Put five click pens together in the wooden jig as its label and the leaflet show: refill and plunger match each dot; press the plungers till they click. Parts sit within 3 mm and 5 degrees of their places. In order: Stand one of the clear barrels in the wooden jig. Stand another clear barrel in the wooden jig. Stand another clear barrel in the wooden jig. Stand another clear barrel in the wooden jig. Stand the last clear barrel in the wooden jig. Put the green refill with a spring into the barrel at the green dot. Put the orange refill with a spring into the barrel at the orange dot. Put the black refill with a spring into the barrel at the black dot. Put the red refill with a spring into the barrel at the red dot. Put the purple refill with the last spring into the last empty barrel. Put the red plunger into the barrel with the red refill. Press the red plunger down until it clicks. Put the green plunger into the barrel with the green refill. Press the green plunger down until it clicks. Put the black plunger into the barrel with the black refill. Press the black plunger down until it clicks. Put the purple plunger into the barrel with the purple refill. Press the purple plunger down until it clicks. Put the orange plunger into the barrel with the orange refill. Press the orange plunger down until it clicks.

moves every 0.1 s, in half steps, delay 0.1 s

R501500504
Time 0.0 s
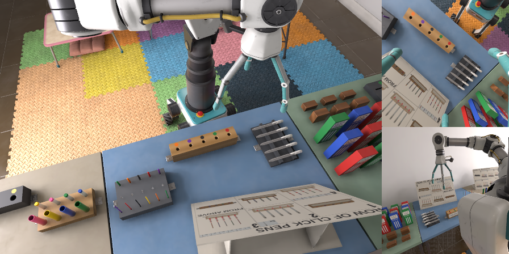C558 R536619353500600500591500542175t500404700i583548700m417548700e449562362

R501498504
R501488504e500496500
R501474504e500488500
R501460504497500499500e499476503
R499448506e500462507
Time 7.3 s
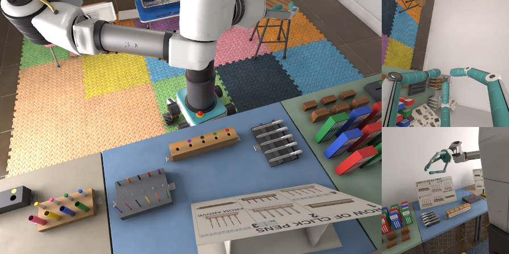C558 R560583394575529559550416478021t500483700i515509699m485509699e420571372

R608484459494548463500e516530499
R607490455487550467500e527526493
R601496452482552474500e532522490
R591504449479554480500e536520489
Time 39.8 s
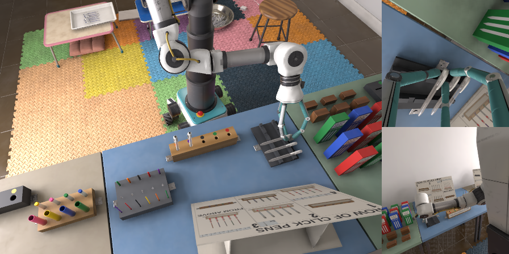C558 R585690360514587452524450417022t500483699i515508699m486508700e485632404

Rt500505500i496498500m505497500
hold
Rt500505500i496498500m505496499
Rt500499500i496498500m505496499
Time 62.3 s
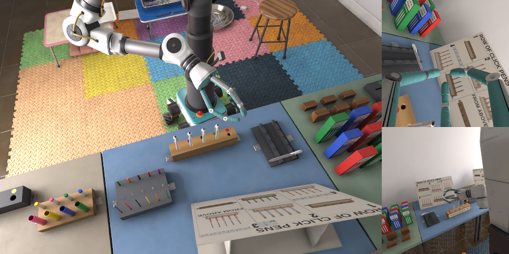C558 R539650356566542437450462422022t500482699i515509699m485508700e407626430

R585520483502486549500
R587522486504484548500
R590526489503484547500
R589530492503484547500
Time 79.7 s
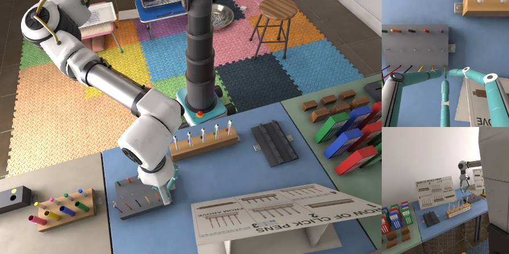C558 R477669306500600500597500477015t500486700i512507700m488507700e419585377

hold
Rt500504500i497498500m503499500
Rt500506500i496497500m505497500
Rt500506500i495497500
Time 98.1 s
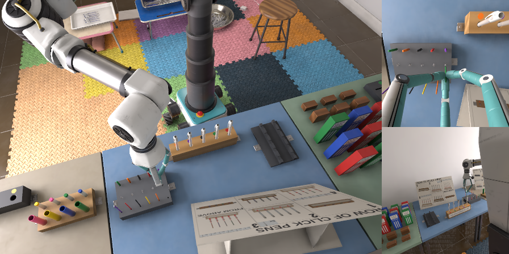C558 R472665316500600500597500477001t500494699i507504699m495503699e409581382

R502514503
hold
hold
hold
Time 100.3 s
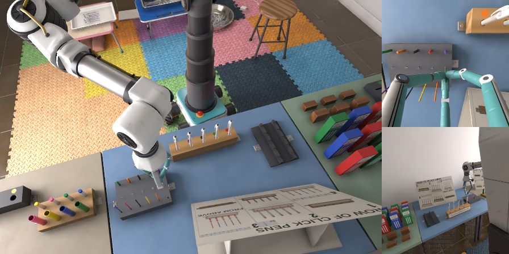C558 R472671316500600500597500477000t500494699i507504699m495503699e410583382

R501480502
R501456502
R501424502
R501404504e485456496
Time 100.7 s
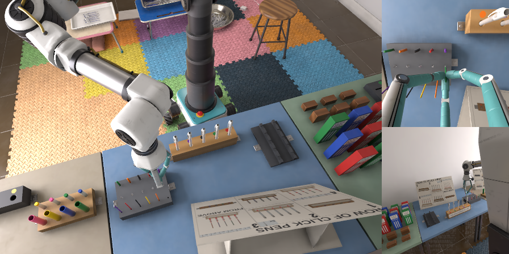C558 R472665316500600500597500477000t500494699i507504699m495503699e409581382

R508384509e485452496
R519378516e492452491
R545390537
R569412557
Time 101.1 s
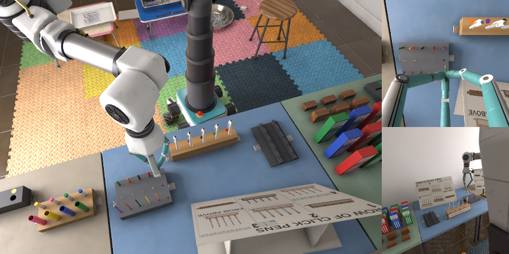C558 R475645318500600500597500477000t500494699i507504699m495503699e407574381

R591440576
R602460585501500502500
R607472589
R607476589503500501500
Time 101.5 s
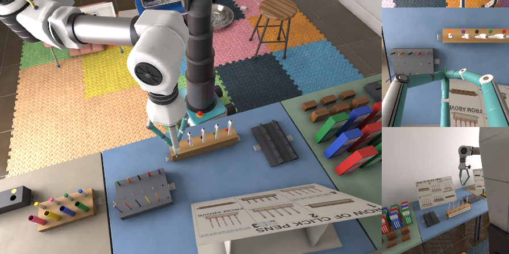C558 R490637331499600500597501477000t500494699i507504699m495503699e412575378

R607478589503500501500
R603480587e558504467
R593488579
R582496570
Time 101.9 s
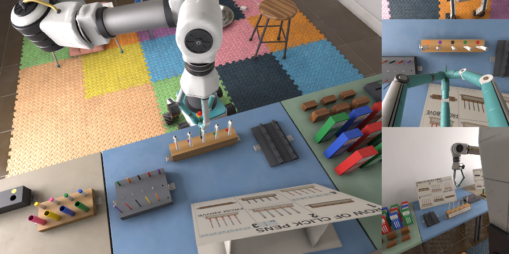C558 R508633345499600501597501477000t500494699i507504699m495503699e422577372

R571506560
R564512553
R545512537
hold
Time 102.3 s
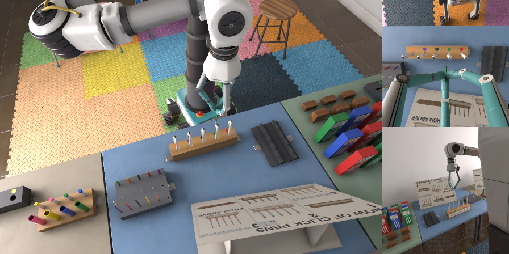C558 R518634354499600501597501477000t500494699i507504699m495503699e431580369

hold
hold
hold
hold
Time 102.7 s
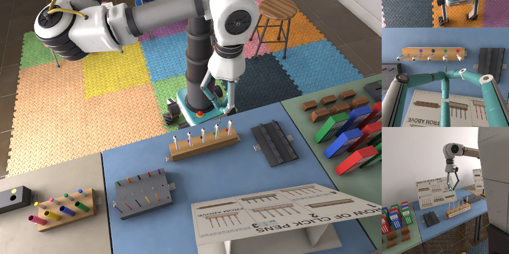C558 R519635354499600501597501477000t500494699i507504699m495503699e431581369

R497508507
R495514511
R495520513
R495520513
R497522509
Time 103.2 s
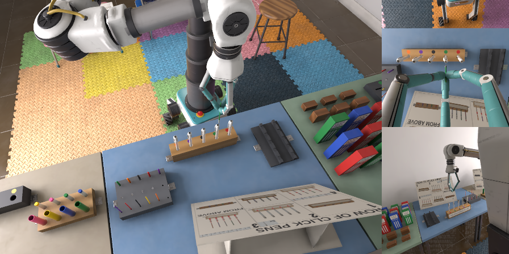C558 R519637356499600501597501477000t500494699i507504699m495503699e430582370

R499522506
R501524504
R502524503
R502524503
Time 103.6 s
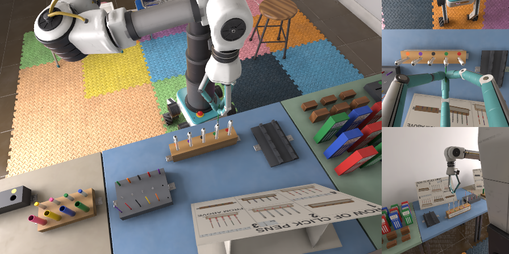C558 R518640356499600501597501477000t500494699i507504699m495503699e430583371

R501522502
R499516503
hold
hold
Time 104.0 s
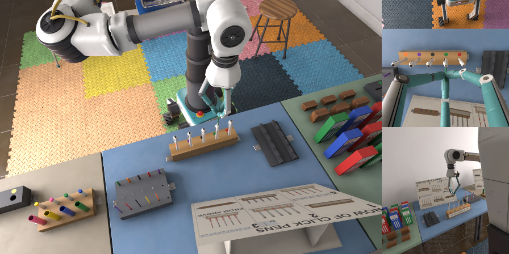C558 R518643356499600501597501477000t500494699i507504699m495503699e429585371

hold
R502520503498500501500
R502538503
R503556505498500504500
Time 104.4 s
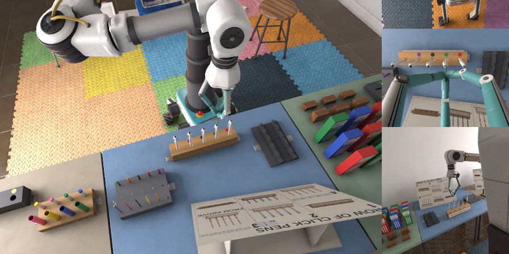C558 R518646357499600501597502477000t500494699i507504699m495503699e429586372

R505558504
R503554505t500502499i496498499m501499500
R502546503498500501500
R502540503
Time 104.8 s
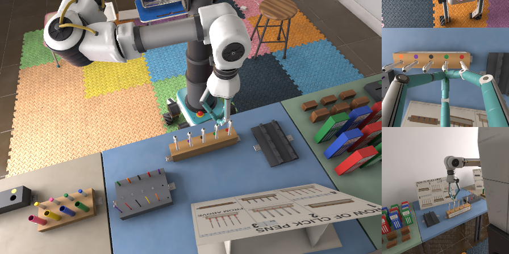C558 R518655357497600500597503477000t500494699i506504700m494503699e431590373

R502536503i498499499
R501524502t500501500i499500500m501500500
Rt500499500i501500500m500501500
Rt500498500i501500500m499501500
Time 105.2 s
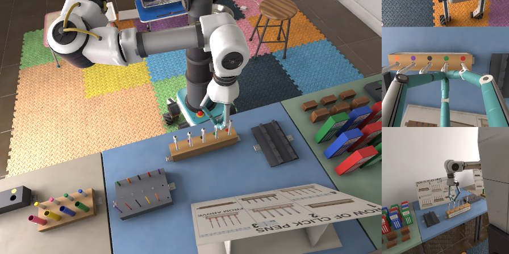C558 R519659357497600500597503477002t500494699i507504700m494504700e431592374

Rt500498500i502501500m498501500
Rt500497500i502501500m497501500
Rt500494500i505503500m495503500
hold
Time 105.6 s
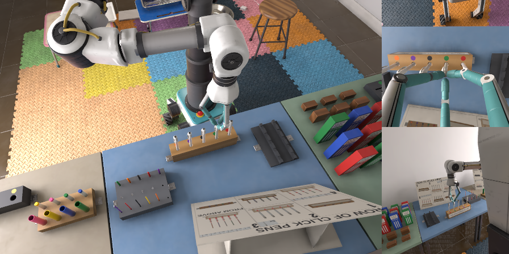C558 R518659357497600500597503477009t500489699i510506700m490505700e431592374

hold
hold
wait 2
R497478499
R489458491
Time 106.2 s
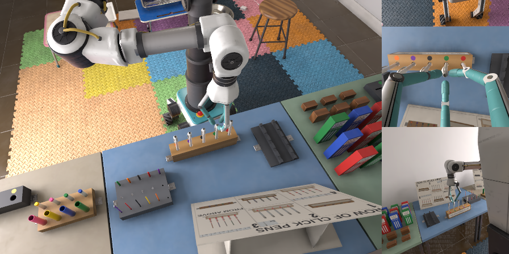C558 R518659357497600500597503477015t500486699i512507700m488507700e431591374

R465456463
R438474438
R418492416499500498500e436454513
R409500407501500497500
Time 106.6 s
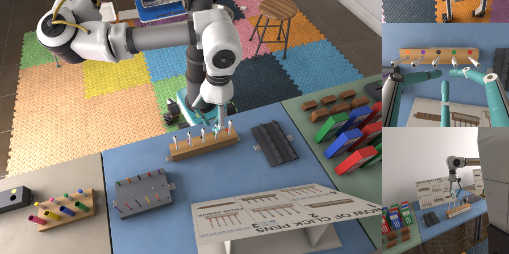C558 R510653348497600500597503477015t500486699i512507700m488507700e424586374

R407502404
R407502404
R407502404499500498500
R408502405
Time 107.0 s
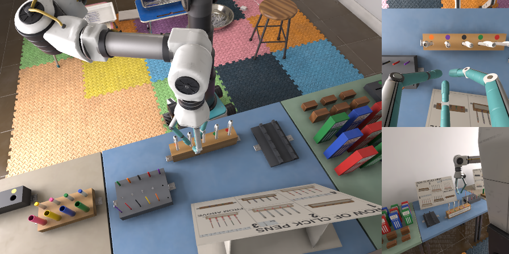C558 R495654331499600501597501477015t500486699i512507700m488507700e416581377

R409506407499500498500
R410510409
R422516418
R430524427
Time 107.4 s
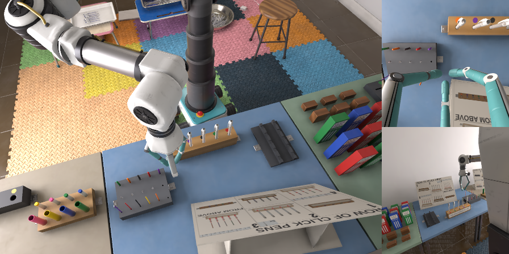C558 R480655316500600501597500477015t500486699i512507700m488507700e413579378

R440532437
R446536447
R465528466
hold
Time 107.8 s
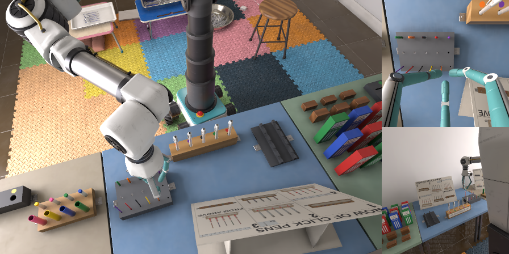C558 R470660306500600501597500477015t500486699i512507700m488507700e414580378

hold
hold
hold
R502516496
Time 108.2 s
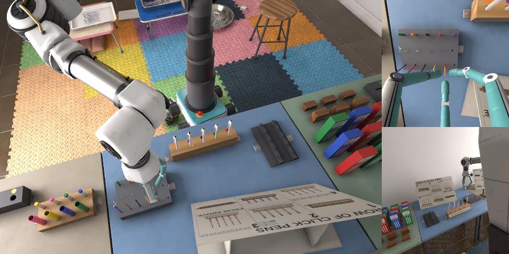C558 R470661305500600500597500477015t500486699i512507700m488507700e414580378

R503530491e513498491
R503538491e514504493
R503536493
R502532499
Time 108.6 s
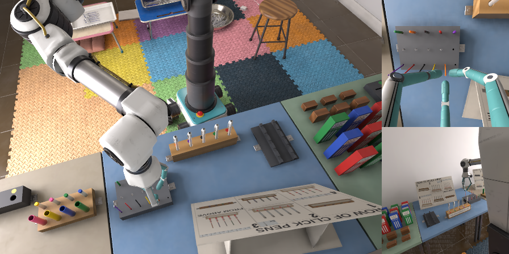C558 R470666303500600501597501477015t500486699i512507700m488507700e416581377

R503528501
R501520502
hold
hold
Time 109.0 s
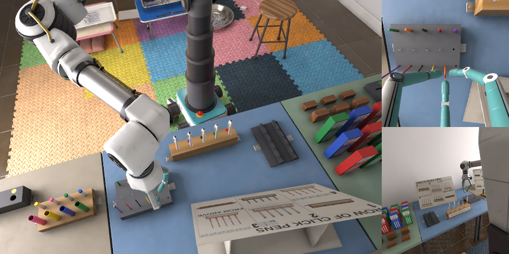C558 R470670303500600500597500477015t500486699i512507700m488507700e417583377

Rt500502500i497498500m503498500
Rt500504500i495497500m504497500
Rt500504500i495497500m504497500
Rt500504501i495497500m505497500
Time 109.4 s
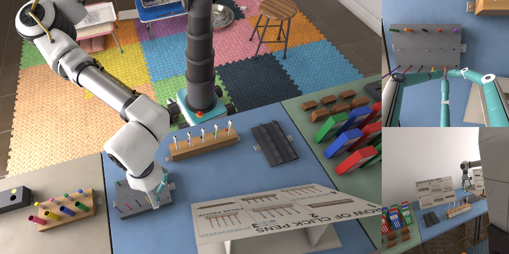C558 R470670303500600500597500477007t500490699i508505700m492504700e417583377

Rt500504500i495497500m505498500
Rt500505500i495497500m505498500
Rt500503499i496498498m503498499
Rm503498498
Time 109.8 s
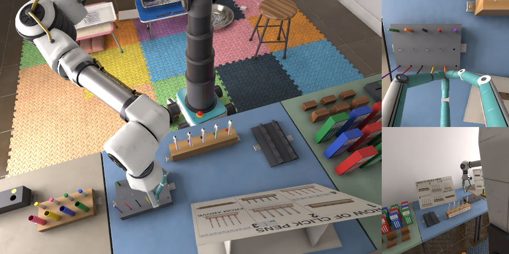C558 R470670303500600500597500477000t500493700i505503701m494503700e417583377

hold
hold
hold
R501478502
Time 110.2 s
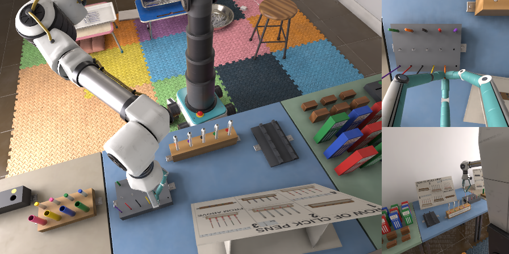C558 R470670303500600500597500477000t500493700i505503700m495503700e417583377

R501454502
R499430503
R498426508
R490434521
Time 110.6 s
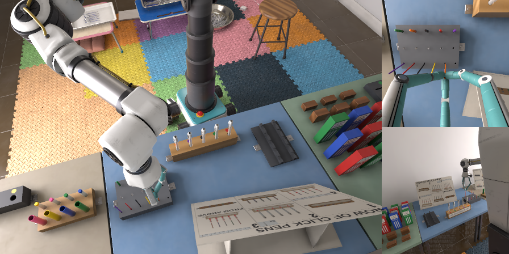C558 R470661303500600500597500477000t500493700i505503700m495503700e415580377

R481450535
R469470550
R467488554
R477498540
